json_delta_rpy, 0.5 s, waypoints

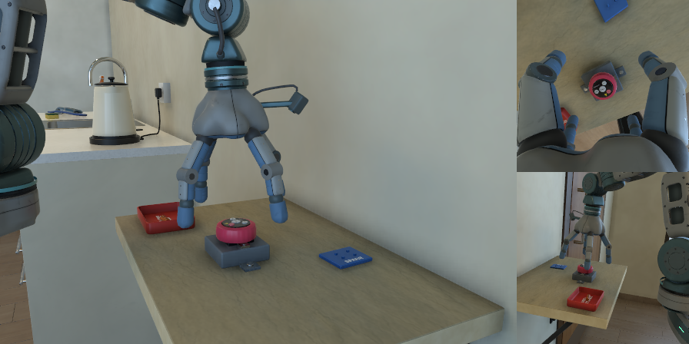R 465 -167 84, 4 -5 -100, -99 -10 -4, 155, tips 0 -88 158, 86 0 158, 0 86 158, -86 0 158. Base. Camera 127 -651 250, 60 77 -21, 79 -62 0

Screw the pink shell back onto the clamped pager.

{"arm": {"position": {"x": -1.1, "y": 1.7, "z": 59.0}, "rotation": {"roll": -15.0, "pitch": -14.0, "yaw": 4.1}, "grip": 1.00, "thumb": {"thumb_x": 0.0, "thumb_y": -5.5, "thumb_z": -0.5}, "index": {"index_x": 7.9, "index_y": 0.0, "index_z": -0.8}, "middle": {"middle_x": 0.0, "middle_y": 7.7, "middle_z": -0.8}, "ring": {"ring_x": -7.8, "ring_y": 0.0, "ring_z": -0.8}}}
